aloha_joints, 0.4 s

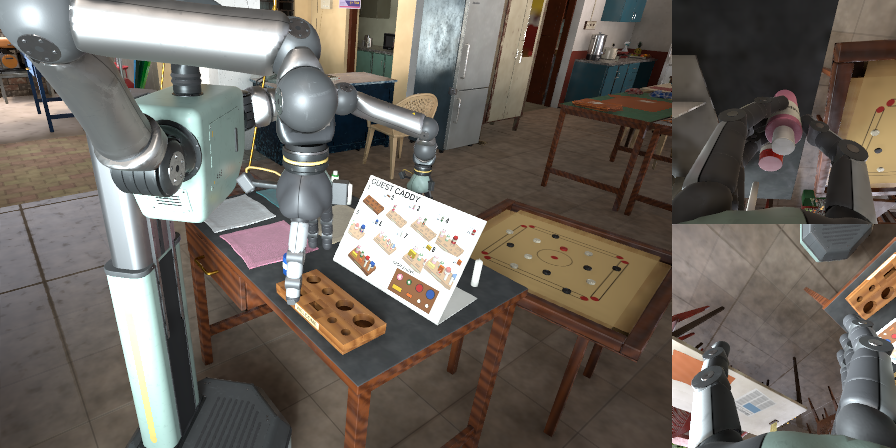R joints -1 138 10 110 -76 47 31, 411 -434 1220, 0 0 -100, 0 100 0, 126, tips 0 -75 145, 23 74 147, 0 74 147, -23 74 147. L joints 97 40 -125 49 -69 24 -33, 638 482 904, 1 0 -100, 70 71 0, 34, tips 0 27 145, 23 -4 145, 0 -25 147, -23 -16 147. Torso joints 757. Base. Camera 517 -987 1565, -10 89 -45, 99 13 4
[1.692, 0.695, -2.182, 0.855, -1.201, 0.413, -0.568, 0.27, 0.000, 0.027, 0.145, 0.023, -0.004, 0.145, 0.000, -0.025, 0.147, -0.023, -0.016, 0.147, -0.020, 2.407, 0.168, 1.922, -1.320, 0.816, 0.545, 1.00, 0.000, -0.075, 0.145, 0.023, 0.074, 0.147, 0.000, 0.074, 0.147, -0.023, 0.074, 0.147, 0.757, 0.000, 0.000, 0.000]

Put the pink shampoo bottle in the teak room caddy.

[1.830, 0.863, -2.148, 1.104, -1.294, 0.317, -0.541, 0.15, 0.000, 0.015, 0.142, 0.023, -0.003, 0.144, 0.000, -0.016, 0.145, -0.023, -0.007, 0.144, -0.020, 2.406, 0.168, 1.922, -1.321, 0.816, 0.545, 1.00, 0.000, -0.075, 0.145, 0.023, 0.074, 0.147, 0.000, 0.074, 0.147, -0.023, 0.074, 0.147, 0.757, 0.000, 0.000, 0.000]
